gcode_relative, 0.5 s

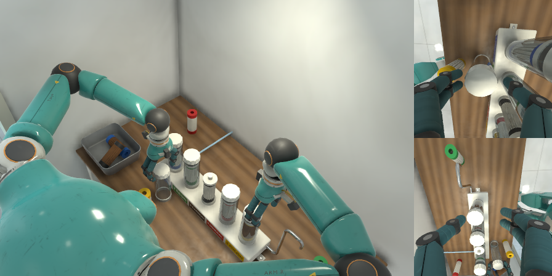R 371 -260 302, 0 0 -100, -98 20 0, 61, tips 0 -40 146, 12 39 147, -12 38 147. L 387 127 157, 1 1 -100, 98 -20 1, 72, tips 0 45 146, 12 -44 147, -12 -44 147. Base. Camera -143 -412 1128, 56 38 -73, 60 -80 4

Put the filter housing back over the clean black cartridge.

T1 G91 G1 X0.0 Y0.0 Z0.0 A0.0 B0.0 C0.0 S61.7
T2 G91 G1 X0.0 Y0.0 Z0.0 A0.0 B0.0 C0.0 S33.4
T2 M100 (thumb) 0.0 -36.8 -9.8
T2 M100 (index) 0.0 29.9 -5.9
T2 M100 (middle) 0.0 29.7 -5.9
